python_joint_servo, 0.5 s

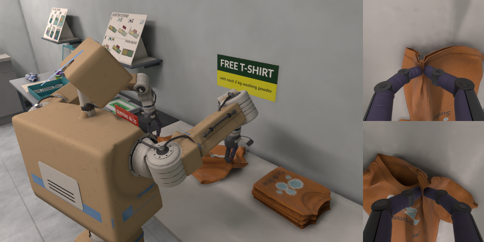R joints 108 18 -123 69 -61 23 -37, 522 -229 877, 10 10 -99, -100 0 -10, 0, tips 0 -9 144, 0 7 143. L joints 108 13 -122 66 -60 24 -33, 525 190 878, 10 -10 -99, 100 0 10, 0, tips 0 8 144, 0 -9 143. Torso joints 452. Base. Camera -428 -670 1579, 72 53 -44, 57 -82 -5
right.servo_j([1.887, 0.322, -2.145, 1.201, -1.058, 0.399, -0.637])
right.gripper.move(0.000)
right.move_thumb(0.000, -0.009, 0.144)
right.move_index(0.000, 0.007, 0.143)
left.servo_j([1.876, 0.223, -2.137, 1.148, -1.052, 0.417, -0.577])
left.gripper.move(0.000)
left.move_thumb(0.000, 0.008, 0.144)
left.move_index(0.000, -0.009, 0.143)
torso.move(0.452)
base.move(0.000, 0.000, 0.000)

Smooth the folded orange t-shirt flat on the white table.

right.servo_j([1.998, 0.349, -2.109, 1.259, -1.096, 0.357, -0.618])
right.move_thumb(0.000, 0.013, 0.131)
right.move_index(0.000, -0.024, 0.123)
left.servo_j([1.990, 0.249, -2.099, 1.219, -1.094, 0.366, -0.549])
left.move_thumb(0.000, -0.015, 0.130)
left.move_index(0.000, 0.023, 0.123)
base.move(0.000, 0.000, 0.001)
